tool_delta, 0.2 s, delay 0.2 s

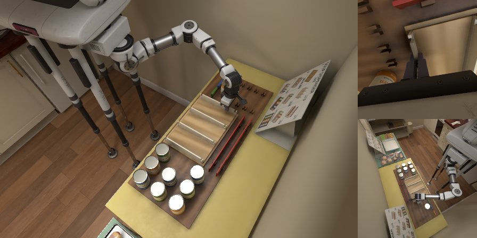R 203 1032 747, 0 100 1, -58 0 -82, 5. Base. Camera 1093, -5 83 55, 100 6 0

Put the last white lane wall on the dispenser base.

R500500501499500500513
